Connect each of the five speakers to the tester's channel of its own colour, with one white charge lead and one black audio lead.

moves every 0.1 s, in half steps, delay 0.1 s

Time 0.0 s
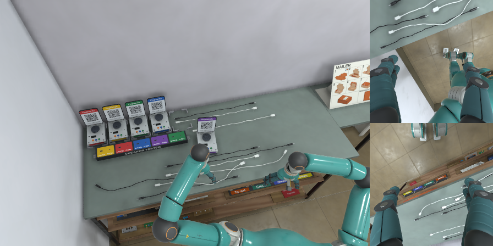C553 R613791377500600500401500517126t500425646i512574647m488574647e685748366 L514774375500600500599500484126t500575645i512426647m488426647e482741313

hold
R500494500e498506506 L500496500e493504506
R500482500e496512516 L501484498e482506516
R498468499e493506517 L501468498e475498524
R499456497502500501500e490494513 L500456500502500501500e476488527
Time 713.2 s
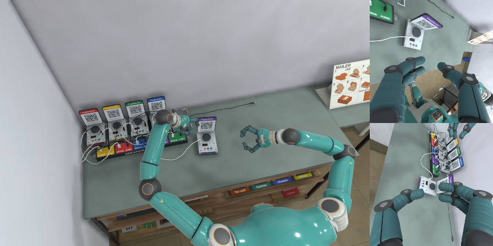C553 R569769427421554528482436574025t500479630i512521630m488521631e684766404 L508760438558574533570434526024t500521646i512480646m488480647e464746352

L486480482498498494500e490492482
L494490492
hold
hold
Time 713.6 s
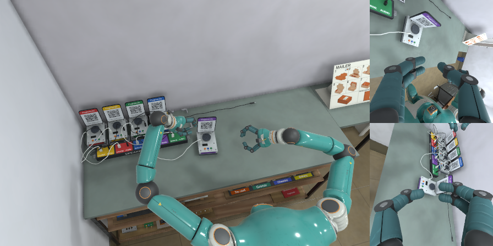C553 R569769427421554528482436575025t500479630i512521630m488521631e683766404 L506757435561572533566431528024t500521646i512480646m488480647e462745348

L500500500
B500499501
B500497504
B500493509
B500489514
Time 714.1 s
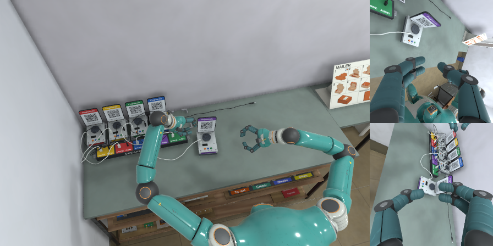C553 R568769427421554528482436574025t500479630i512521630m488521631e683766405 L505756434561572534566431529024t500521646i512480646m488480647e462745347

B501485519
B501482524
B500479528
B500476531
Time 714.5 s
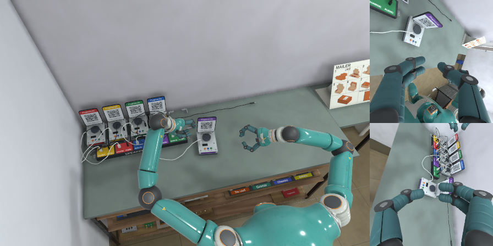C553 R568769427419554523478436573025t500479630i512521630m488521631e683766412 L504756431559572537565431532024t500521646i512480646m488480647e466745342

B501473535
B501471538
R502500502 B501468541
B501466544
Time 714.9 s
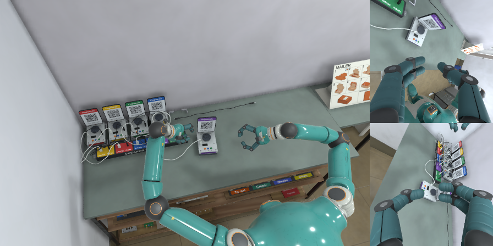C553 R566769427417554515470436571025t500479630i512521630m488521631e683766424 L503756424554572543561431539024t500521646i512480646m488480647e474745331

B502465546
B502464548
B502463549
B502462549
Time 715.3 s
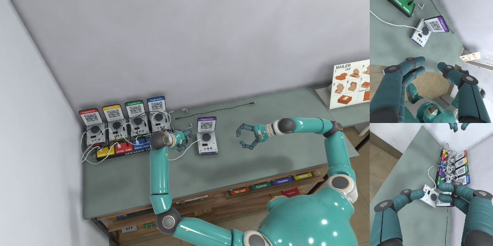C553 R564768427416554503460436566025t500479630i512521630m488521631e680766440 L501756415548572550555431547024t500521646i512480646m488480647e486745319

B501462549
B501462549
B502463549
B502464548
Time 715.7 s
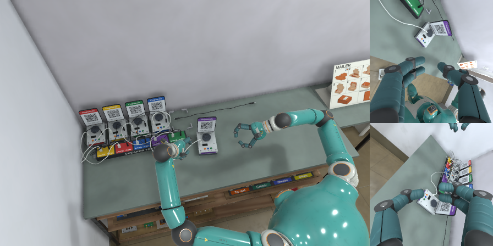C553 R561769427417554490451436559025t500479630i512521630m488521631e674766457 L502756406540572557547431555024t500521646i512480646m488480647e501745308

B501465546
B501466543
B501468541
B501471539
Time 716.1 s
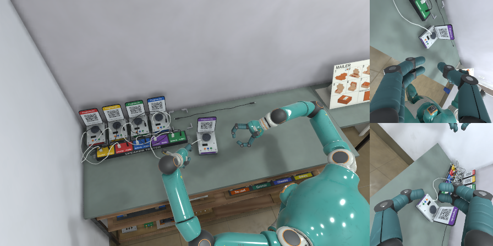C553 R559768426419554477442436550025t500479630i512521630m488521631e664766476 L503756396530572562538431562024t500521646i512480646m488480647e520745299

B501473535
B501476531
B501479527
B500483523
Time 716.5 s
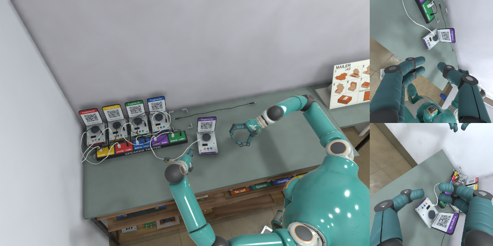C553 R557769425422554470438436545025t500479630i512521630m488521631e659766483 L505756390524572565532431565024t500521646i512480646m488480647e528745296

B500486519
B500489514
B500493509
hold
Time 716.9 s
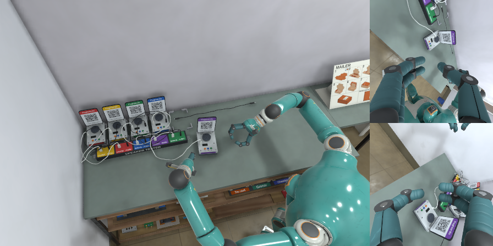C553 R557769425424554465435436541025t500479630i512521630m488521631e654766489 L506756386520572566528431567024t500521646i512480646m488480647e535745294

hold
R511510520 L507504502
R523522547 L517506509
R535534571499504493500 L527506516
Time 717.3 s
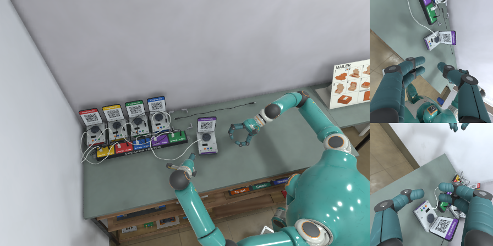C553 R557769426424555465435436541025t500479630i512521630m488521631e656766490 L507757386520572566527431567024t500521646i512480646m488480647e536745293

R544538583497508486500 L531508518
R545540587498512480500 L531510518
R542542587498516474500 L529510516t500497500i500503500m500503500
R542542587496518473500 L529510519t500493498i500504499m500505499
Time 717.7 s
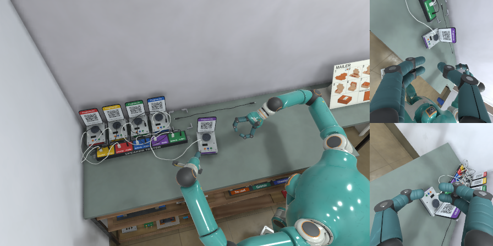C553 R567779446428562469431444547025t500479630i512521630m488521631e676764492 L514759390520572566527431567024t500521646i512480646m488480647e536746292

R542542587496520473500 L531512518t500497500i500503500m500503500
R542540587499520473500 L532512519t500492497i500505498m500505498
R542540587501522475500 L531510518t500502500i500500501m500500501
R542542587501522475500 L531510518
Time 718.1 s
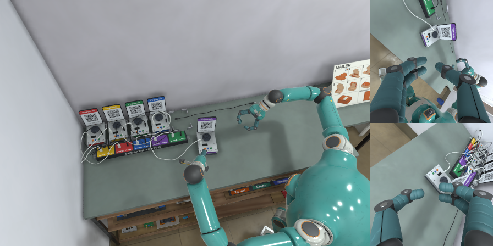C553 R576787463437574476429458557025t500479630i512521630m488521631e683761492 L520761394520572566527431567015t500516645i512483646m488484646e536746292

R542542587501522475500 L531510518m500498501
R542542587502522476500 L531510518t500502501
R542542587502524476500 L531508518
R542544584503524477500 L531508518
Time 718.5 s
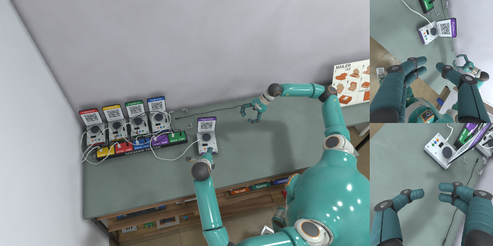C553 R587798485450586487434472570025t500479630i512521630m488521631e690758491 L527764398520572566527431567018t500518645i512483647m488483647e536747293

R541544586503524477500 L531510518
R541544586505524479500e500496500 L531510518
R539544584505524479500 L531510518
R541542586506526480500 L531510518501500499500e500496506
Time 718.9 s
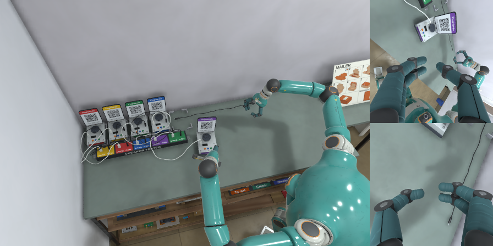C553 R595806502462592496442480579025t500479630i512521630m488521631e690758491 L533765401520572566527431567018t500518645i512483647m488483647e536747294

R539546584506526480500 L532510519
R538546586509526480500 L532510519
R538548586509526480500 L531512518
R538546586510526482500 L529508516
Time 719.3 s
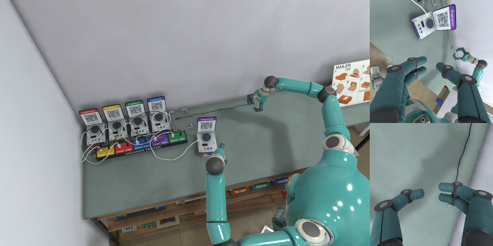C553 R604817521476597506456484589025t500479630i512521630m488521631e688761492 L540768406520572566527431567018t500518645i512483647m488483647e535747296

R538548583510524482500 L531510518
R535552583510524485500 L532510519
R534554578510522487500 L529508516
R526546561509512492500 L524506513
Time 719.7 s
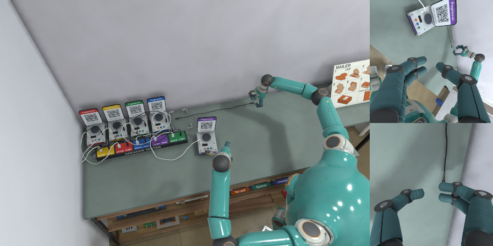C553 R614829543492598516474483595025t500479630i512521631m488521631e679768492 L548770410520572566527431567018t500518645i512483647m488483647e535747300

R516536543 L518506510
R507520521 L508504506
R503508506500500500500
hold
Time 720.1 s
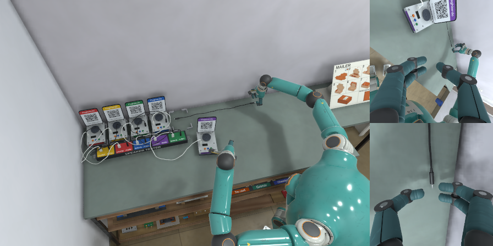C553 R617835551496598519476481595025t500479630i512521630m488521631e676771492 L551771412520572566527431567018t500518645i512483647m488483647e534747301

hold
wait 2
R499500501
R497498503
hold
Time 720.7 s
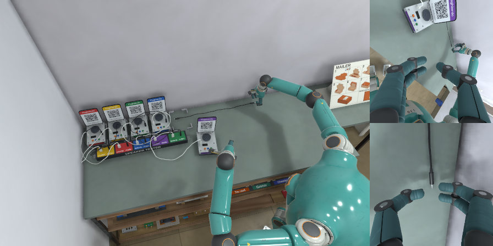C553 R617836551496598518477481595025t500479630i512521631m488521631e676771492 L551771412520572566527431567018t500518645i512483647m488483647e534747301

R499500499
hold
hold
R493524507
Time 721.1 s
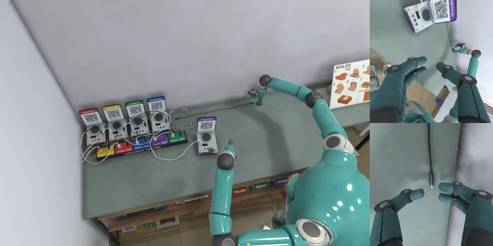C553 R617836551496598518476481595025t500479630i512521631m488521631e676771492 L551771412520572566527431567018t500518645i512483647m488483647e534747301

R484546512
R486546508
R494532503 L500500500
R500520500
